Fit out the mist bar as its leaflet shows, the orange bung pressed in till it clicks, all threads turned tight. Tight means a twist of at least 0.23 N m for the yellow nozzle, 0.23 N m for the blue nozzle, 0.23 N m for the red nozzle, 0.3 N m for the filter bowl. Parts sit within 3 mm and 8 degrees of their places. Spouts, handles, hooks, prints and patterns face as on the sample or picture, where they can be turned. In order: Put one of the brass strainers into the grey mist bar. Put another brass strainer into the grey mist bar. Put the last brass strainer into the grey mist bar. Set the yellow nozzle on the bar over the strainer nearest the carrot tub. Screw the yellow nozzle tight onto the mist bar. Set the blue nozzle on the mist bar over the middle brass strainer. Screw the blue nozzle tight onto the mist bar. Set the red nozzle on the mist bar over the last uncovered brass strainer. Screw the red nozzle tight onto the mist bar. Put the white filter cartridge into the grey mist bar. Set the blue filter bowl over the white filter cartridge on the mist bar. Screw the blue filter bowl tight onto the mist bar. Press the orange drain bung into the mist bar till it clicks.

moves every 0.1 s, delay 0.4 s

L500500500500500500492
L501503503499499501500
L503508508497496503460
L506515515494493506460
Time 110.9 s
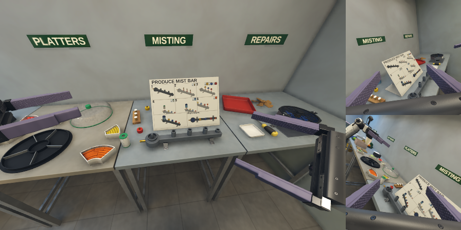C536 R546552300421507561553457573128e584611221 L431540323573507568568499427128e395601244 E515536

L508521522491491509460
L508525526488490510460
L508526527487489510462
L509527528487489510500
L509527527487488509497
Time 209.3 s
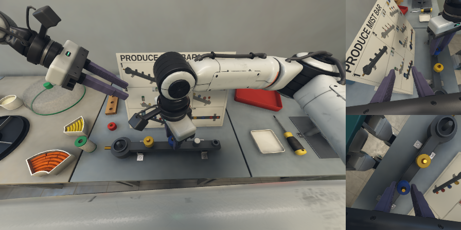C554 R502596291500600500453500588043e575539305 L462567324564575515523500403045e372537259 E497554

R500500500500446500500
R500500500500445500500
R500501500500445500500
R500500500500444500500
R500500500500444500500
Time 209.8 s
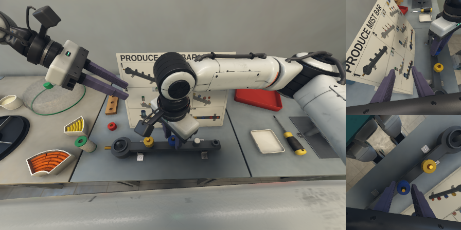C554 R502597291500600500427500568043e575539305 L462567324564575515523500403045e372537259 E497554

R500500500500445500500
R500500500500445500500
R500500500500444500500
R500500500500444500500
R500500500500445500500
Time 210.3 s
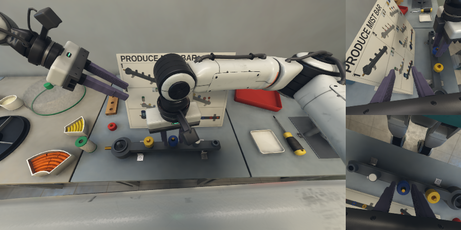C554 R502597291500600500408500462043e575539305 L462567324564575515523500403045e372537259 E497554

R500500500500445500500
R500500500500444500500
R500500500500444500500
R500500500500445500500
R500500500500445501500
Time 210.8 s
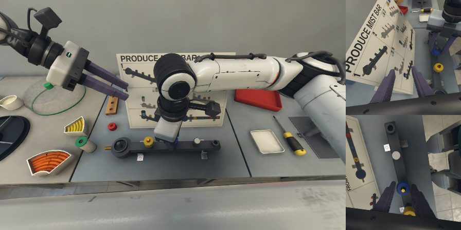C554 R502597291500600500476500403043e575539305 L462567324564575515523500403045e372537259 E497554

R500500500501444501500
R500500500501444500500
R500500500500445500500
R500500500500445500500e499496500
R500500500500445500500
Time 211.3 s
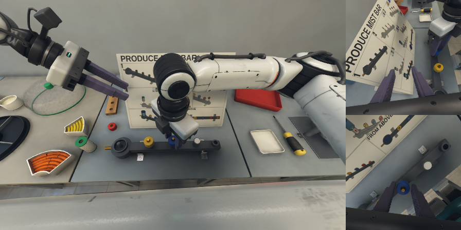C554 R502597291500600499571499430043e575539305 L462567324564575515523500403045e372537259 E497554

R500500500500444500500
R500500500500444500500
R500500500500445501500
R500500500500445501500
R500500501500444500500
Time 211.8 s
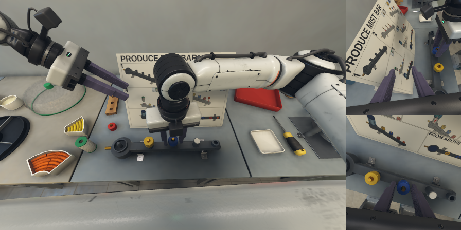C554 R502597291500600500597500526043e575538305 L462567324564575515523500403045e372537259 E497554

R500500500501448500500
R500500500500468500500
R500500500500488500500
hold
hold
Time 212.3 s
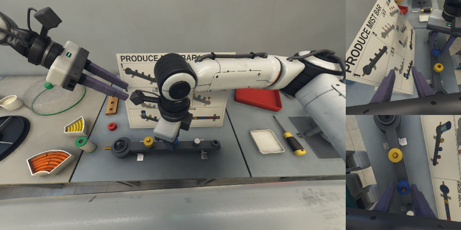C554 R502597291500600500526500597043e575538305 L462567324564575515523500403045e372537259 E497554

R500500500500501500485
hold
hold
hold
hold
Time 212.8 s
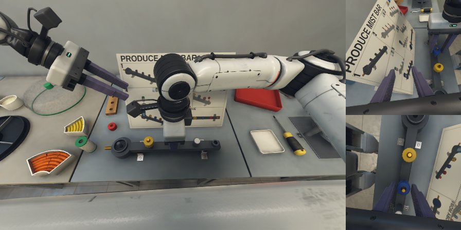C554 R502597291500600500497500600043e575538305 L462567324564575515523500403045e372537259 E497554

hold
R500500500500504500500
R500500500500523500500
R500500500500544500500
R500500500500553500500
R500500499500555500500
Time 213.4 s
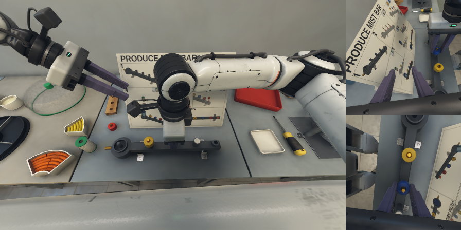C554 R502597291500600500498500600034e575538305 L462567324564575515523500403045e372537259 E497554

R500500499500556500500
R500500499499556500500
R500500499499555500500
R500500499500555500500e499500500
R500500499500556500500
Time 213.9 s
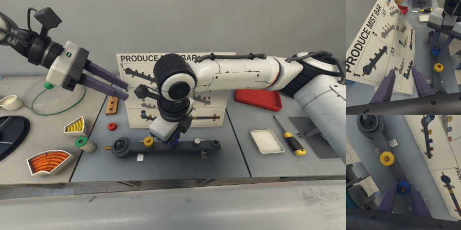C554 R502597291500600500566500575034e575539305 L462567324564575515523500403045e372537259 E497554

R500500499500556500500
R500500499499555500500
R500500499499555500500
R500500499500556500500e500500500
R500500499500556500500
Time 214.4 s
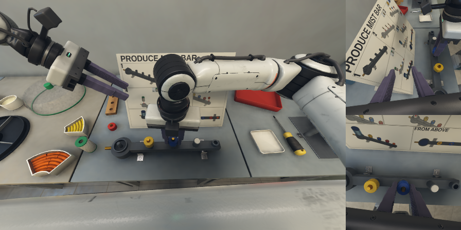C554 R502597291500600500596500470034e575540305 L462567324564575515523500403045e372537259 E497554

R500500499500556500500
R500500499500555500500
R500500499500555500500
R500500500500556500500e500501500
R500500500500556500500
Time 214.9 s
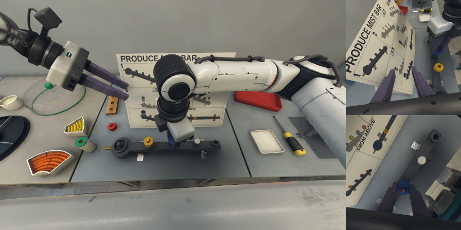C554 R502597291500600500523500403034e575541305 L462568324564575515523500403045e372537259 E497554

R500500500500556500500
R500500500500555500500
R500500500500555500500e502489501
R500500500500556500500e502485501
R500500500500556500500
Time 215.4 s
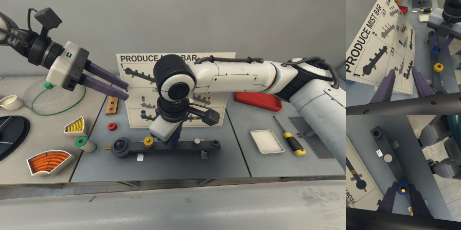C554 R502597291500600500428500431033e575542305 L462568324564575515523500403045e372537259 E497554

R500500500500556500500
R500500500500556500500e500501500
R500500500500555500500
R500500500500552500510
R500500500500533500500
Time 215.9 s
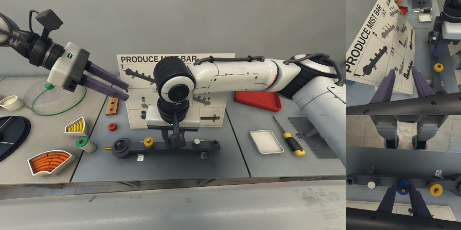C554 R502598291500600500401500517033e575540305 L462568324564575515523500403045e372538259 E497554

hold
hold
R500500500500500500500
hold
R500500500500496500500
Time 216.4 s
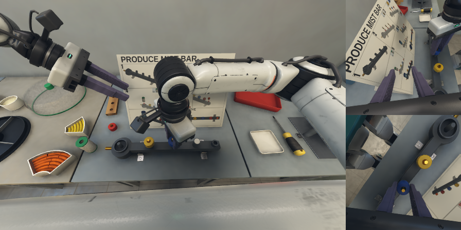C554 R502598291500600500452500588033e575541305 L462568324564575515523500403045e372538259 E497554

R500500500500477500500
R500500500500456500500e502494501
R500500500500446500500
R500500500500445500500
R500500499500445500500
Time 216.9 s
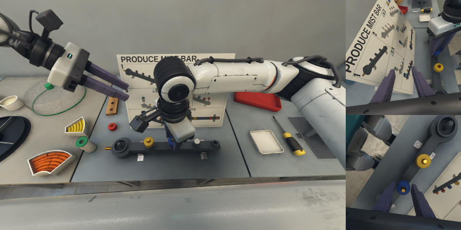C554 R502598291500600500452500588043e575541305 L462568324564575515523500403045e372538259 E497554

R500500499500444500500
R500500500500444500500
R500500500500445500500
R500500500500445500500
R500500500500444500500
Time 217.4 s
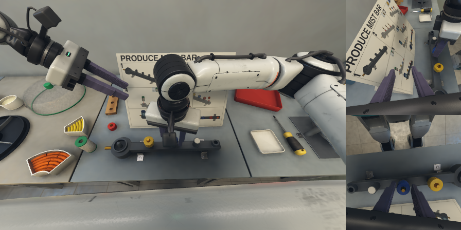C554 R502597291500600500401500513044e575539305 L462567324564575515523500403045e372537259 E497554

R500500500500444500500e500497500
R500500500500445500500
R500500500501445500500
R500500500501445500500
R500500500500444500500
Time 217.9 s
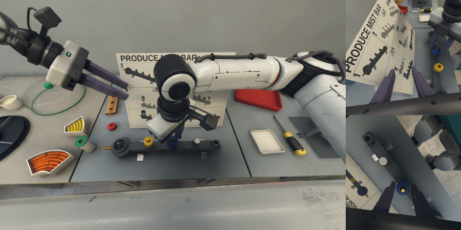C554 R502597291500600500439500421044e575539305 L462567324564575515523500403045e372537259 E497554

R500500500500444500500
R500500500500445500500
R500500500500445500500
R500500500500444500500
R500500500500444500500e500496500
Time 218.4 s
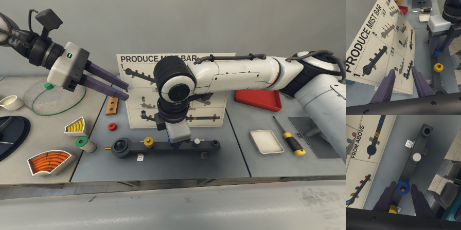C554 R502598291500600500547500412044e575539305 L462568324564575515523500403045e372537259 E497554

R500500501500445500500
R500500501500445501500
R500500500500444501500
R500500500501444501500
R500500500501445500500
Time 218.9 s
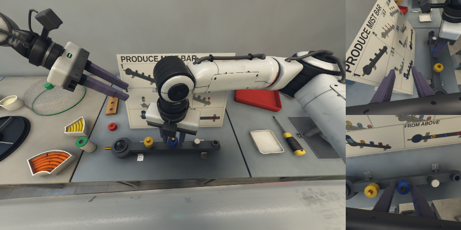C554 R502598291501600500600499495044e575538305 L462568324564575515523500403045e372538259 E497554

R500500500500445500500
R500500500500444500500
R500500500500448500500
R500500500500468500500
R500500500500489500500
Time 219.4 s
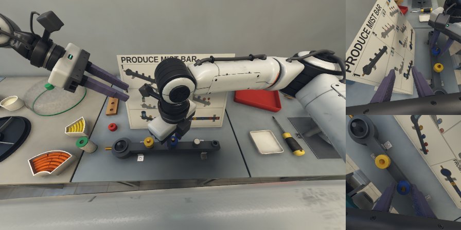C554 R502599291500600500563500578044e575538305 L462569324564575515523500403045e372538259 E497554

R500500500500498500500
hold
hold
R500500500500501500485
hold
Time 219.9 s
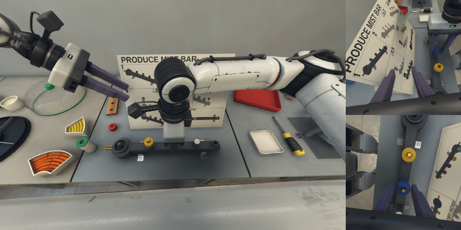C554 R502599291500600500498500600043e576538305 L462569324564575515523500403045e372538259 E497554

R500500500500500500500
hold
hold
hold
R500500500500504500494
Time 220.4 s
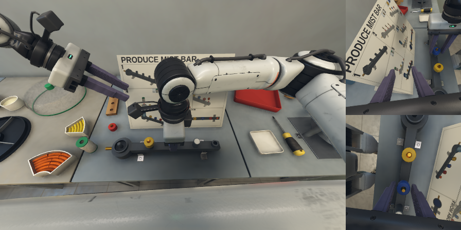C554 R502599291500600500498500600038e575538305 L462569324564575515523500403045e372538259 E497554

R500500500500523500500
R500500500500544500500
R500500499500553500500
R500500499500555500500
R500500499499555500500
R500500499499556500500
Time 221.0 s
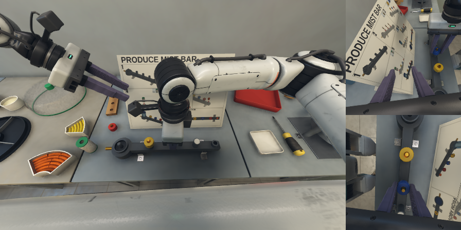C554 R502599291500600500521500598034e575539305 L462569324564575515523500403045e372538259 E497554

R500500499500556500500
R500500499500555500500e499500500
R500500499499555500500
R500500499499556500500
R500500499500556500500
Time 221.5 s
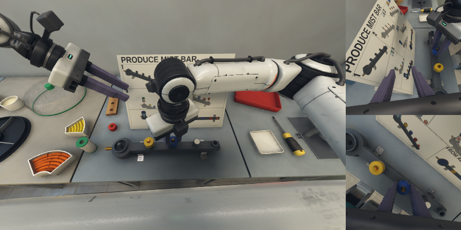C554 R502599291500600500591500542034e575540305 L462569324564575515523500403045e372538259 E497554

R500500499500556500500
R500500499500555500500
R500500499500555500500e500501500
R500500499500556500500
R500500499500556500500
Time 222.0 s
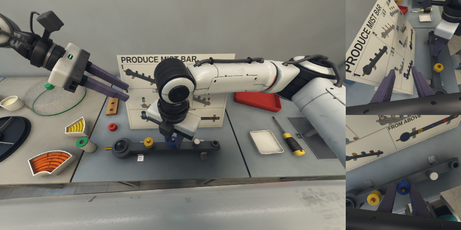C554 R502599291500600500575500434034e575541305 L462569324564575515523500403045e372538259 E497554

R500500500500555500500
R500500500500555501500
R500500500500556501500e501502499
R500500500500556500500
R500500500499556500500
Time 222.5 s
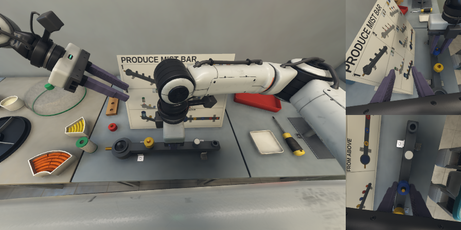C554 R502599291500600500492500400034e575542305 L462569324564575515523500403045e372538259 E497554

R500500500499556500500e500499500
R500500500499555500500e503486502
R500500500500555500500
R500500500500556500500
R500500500500556500500
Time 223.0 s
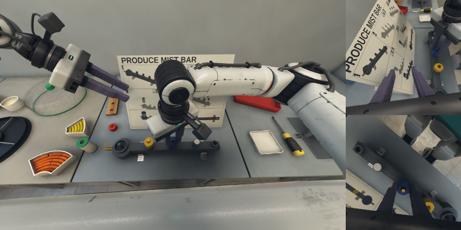C554 R502599291500600500410500457034e575545304 L462569324564575515523500403045e372538259 E497554

R500500500500556500500
R500500500500552500510
R500500500500532500500
R500500500500512500500
hold
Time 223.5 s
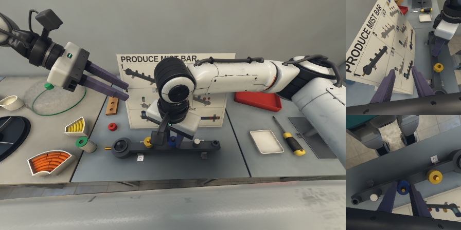C554 R502599291500600500423500564034e575541305 L462568324564575515523500403045e372537259 E497554

hold
hold
hold
hold
R500500500500496500500
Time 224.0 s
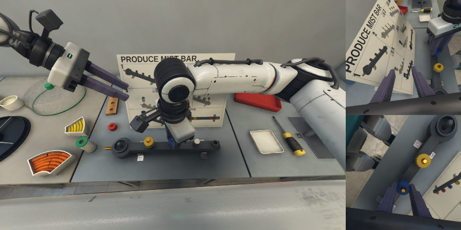C554 R502599291500600500454500589034e575542305 L462568324564575515523500403045e372538259 E497554

R500500500500478500500
R500500500500459500500e500495500
R500500500500450500500
R500500500500449500500
R500500500500449500500
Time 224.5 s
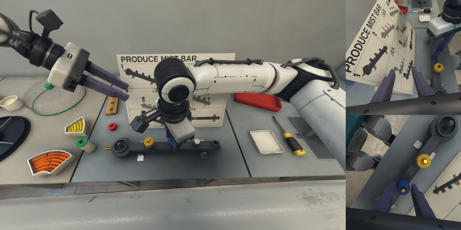C554 R502599291500600500452500588044e575542305 L462568324564575515523500403045e372538259 E497554

R500500500500448500500
R500500499500448500500
R500500500500448500500
R500500500500448500500
R500500500500449500500
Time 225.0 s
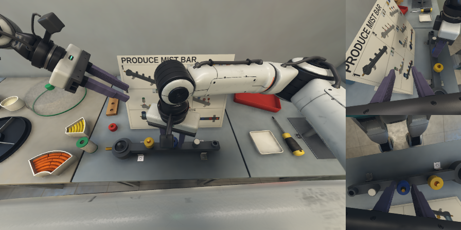C554 R502599291500600500401500510044e575541305 L462569324564575515523500403045e372538259 E497554

R500500500500449500500e502494501
R500500500500448500500
R500500500500448500500
R500500500500448500500
R500500500500448500500
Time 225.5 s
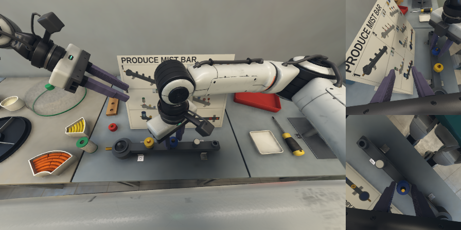C554 R502599291500600500428500430044e575541305 L462569324564575515523500403045e372538259 E497554

R500500500500448500500
R500500500500449500500
R500500500501449501500
R500500500501448501500e503495500
R500500500500448500500
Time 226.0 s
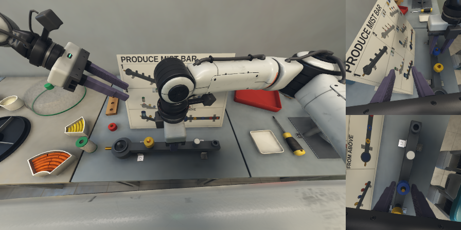C554 R502599291500600500517500402044e575538305 L462568324564575515523500403045e372538259 E497554

R500500500500449500500
R500500500500449500500
R500500500500448500500
R500500500500448500500
R500500500500448500500
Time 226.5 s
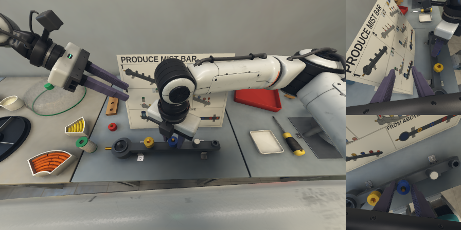C554 R502599291500600500591500458044e575537305 L462568324564575515523500403045e372538259 E497554

R500500500501448500500
R500500500500449500500
R500500500500452500500e501497500
R500500500500470501500
R500500500500489501500
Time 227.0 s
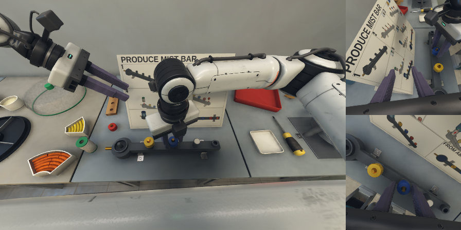C554 R502599291500600500586500551044e575537305 L462568324564575515523500403045e372538259 E497554

R500500500
hold
R500500500500501500483
R500500500
hold
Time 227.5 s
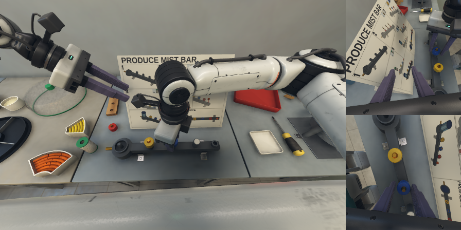C554 R502600291500600500536500593044e576537305 L462569324564575515523500403045e372538259 E497554

hold
R500500500500503500500
R500500500500522500492
R500500500500542500500
R500500500500551500500
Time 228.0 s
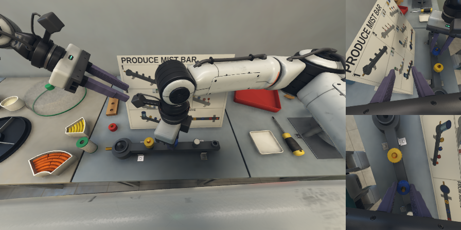C554 R502600291500600500537500593033e576537305 L462569324564575515523500403045e372538259 E497554

R500500500499552500500e499499500
R500500500499552500500
R500500500500552500500
R500500500500553500500
R500500500500553500500
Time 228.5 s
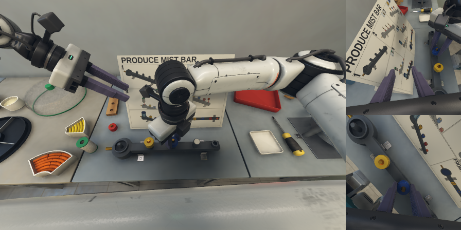C554 R502600291500600500584500555033e576538305 L462569324564575515523500403045e372538259 E497554

R500500500500553500500
R500500500500552500500
R500500500500552500500e499499500
R500500500500553500500
R500500500500553500500
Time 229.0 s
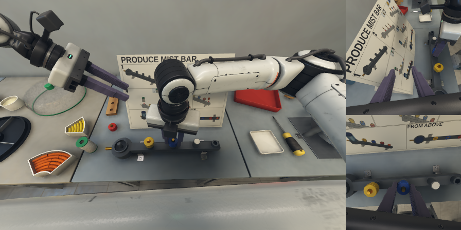C554 R502599291500600500592500461033e575538305 L462569324564575515523500403045e372538259 E497554

R500500500500553500500
R500500499500553500500
R500500499500552500500
R500500499500552500500e500501500
R500500500500553500500
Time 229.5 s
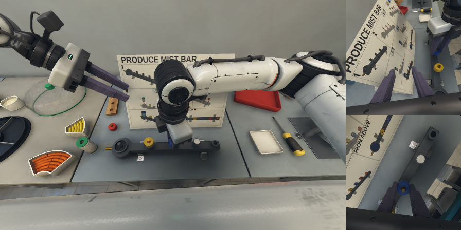C554 R502599291500600500528500404033e575539305 L462569324564575515523500403045e372538259 E497554

R500500500500554500500
R500500500500554501500
R500500500500554501500e502499500
R500500500499555500500
R500500500499555500500
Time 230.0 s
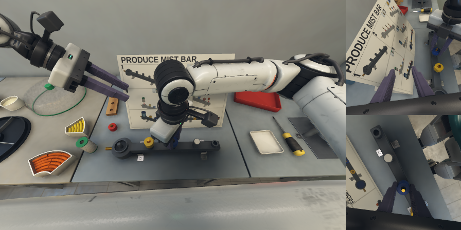C554 R502599291500600500437501423034e575540305 L462569324564575515523500403045e372538259 E497554

R500500500500552500500
R500500500500538500500
R500500501500522500500
R500500501500510500500
hold
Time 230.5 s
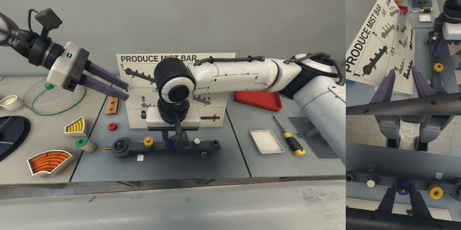C554 R502599291500600500400500510034e575540305 L462568324564575515523500403045e372537259 E497554

hold
R500501500500508500500
R500501500500514500500
R500501500500515500500
R500500500500513500500
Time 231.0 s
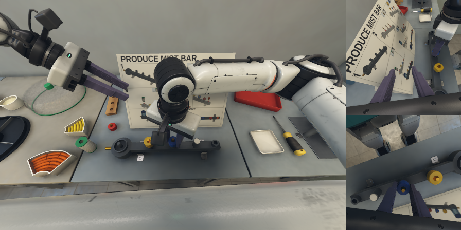C554 R502599291500600500411500546033e575541305 L462568324564575515523500403045e372537259 E497554

R500500500500509500500
hold
hold
R500500500500501500512
hold
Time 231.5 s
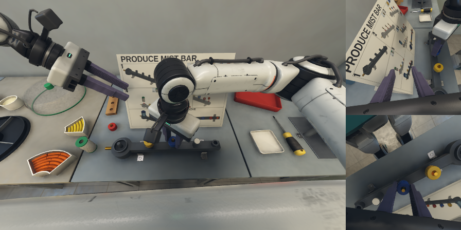C554 R502599291500600500420500561033e575541305 L462568324564575515523500403045e372537259 E497554

hold
hold
hold
hold
hold
hold
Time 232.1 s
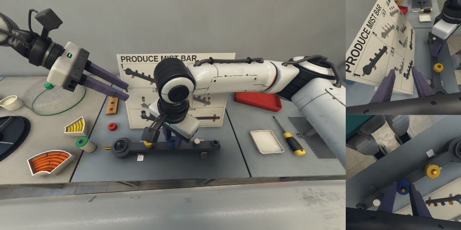C554 R502599291500600500422500563045e575541305 L462568324564575515523500403045e372537259 E497554

R500495500 L495506500500498503500
R501487500500501501500 L490512499500495507504
R505478504501504503500 L483519498500492511500
R512473509501507506500 L478524497500490515507
R523480516501513511500 L476527496499489517500
R532490522501519515500 L475529496497489517500
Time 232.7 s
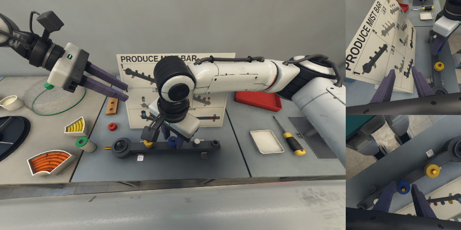C554 R502596291500600500423500564045e575540305 L460570324560578517526502403045e371537258 E497554

R538497524500521517500 L474530496494489517500
R540499522498520517500 L474531495492489517500
R542498520496519516500 L473530494490489516500e508499515
R544495518495519516500 L473528493488489514500
R544493517493518516500 L474527493486490513500
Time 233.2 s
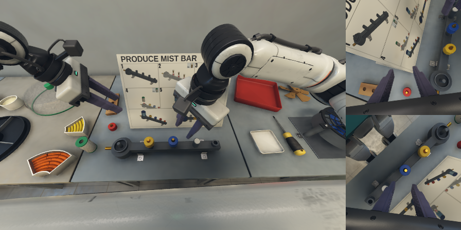C554 R515587300478597505445483582045e603541294 L447585322530593523543508410052e371536258 E497554

R544493516492517516500 L477528492486491511500
R543493518490517516500 L485524495491494507500
R542493518489516516500 L493518498496498503500
R538493517490514514500 L497509499
R533494514491511512500 L499503500499500500500
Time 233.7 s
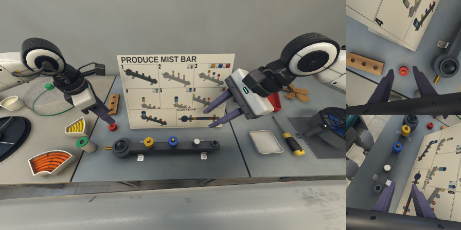C554 R536586309454588507478481596045e628543268 L434600319504600506557503418052e375538264 E497554

R523496509493507509500
R514498506495504505500
R506499503
hold
hold
